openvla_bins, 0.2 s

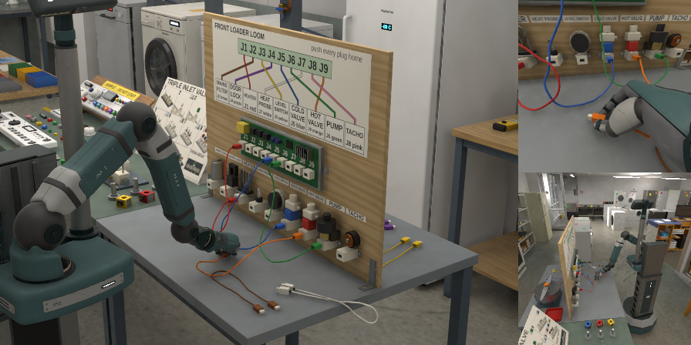R -100 234 2301, -6 49 87, 99 -4 10, 2, tips 16 35 124, 16 59 125, 7 44 66. Base. Camera 995, -1 -94 -33

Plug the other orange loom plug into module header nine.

128 129 128 161 142 133 0 128 128 128 128 128 128 128 128 128 128 128 128
